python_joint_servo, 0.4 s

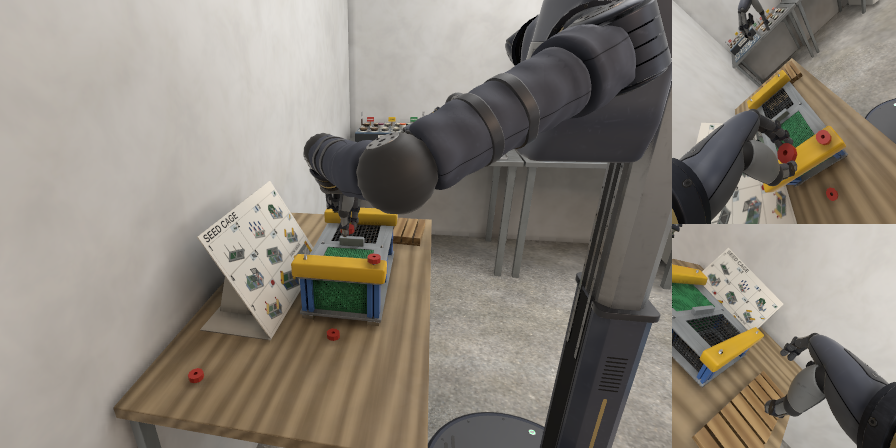R joints -39 37 45 115 84 -55 -40, 359 -471 307, 28 8 -96, 91 29 29, 75, tips 14 2 125, 24 91 126, 7 92 125, -9 40 66, -21 39 59. L joints 64 33 -84 96 91 -53 -39, 463 23 269, -1 0 -100, 5 100 0, 24, tips 15 -24 124, 24 -62 126, 6 -64 125, -10 -43 56, -22 -42 51. Torso joints 909. Base. Camera 293 863 647, 21 -89 -40, -98 -21 -3
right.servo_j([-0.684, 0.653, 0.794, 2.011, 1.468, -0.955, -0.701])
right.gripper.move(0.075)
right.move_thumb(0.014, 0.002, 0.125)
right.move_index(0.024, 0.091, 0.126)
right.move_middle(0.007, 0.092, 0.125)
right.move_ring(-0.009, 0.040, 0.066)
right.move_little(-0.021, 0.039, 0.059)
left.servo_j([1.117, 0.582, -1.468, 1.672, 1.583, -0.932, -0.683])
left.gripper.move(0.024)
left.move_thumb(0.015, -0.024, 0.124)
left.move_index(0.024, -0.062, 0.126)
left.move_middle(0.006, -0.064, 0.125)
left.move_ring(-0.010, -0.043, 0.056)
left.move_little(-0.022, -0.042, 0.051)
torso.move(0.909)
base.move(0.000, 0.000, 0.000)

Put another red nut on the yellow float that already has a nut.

right.servo_j([-0.685, 0.654, 0.797, 2.014, 1.469, -0.956, -0.699])
right.move_thumb(0.015, 0.002, 0.125)
right.move_index(0.024, 0.092, 0.126)
right.move_ring(-0.009, 0.041, 0.066)
left.servo_j([1.123, 0.440, -1.459, 1.372, 1.550, -0.852, -0.616])
left.gripper.move(0.009)
left.move_thumb(0.017, -0.037, 0.122)
left.move_index(0.023, -0.055, 0.124)
left.move_middle(0.006, -0.059, 0.123)
left.move_little(-0.021, -0.042, 0.051)
torso.move(0.908)
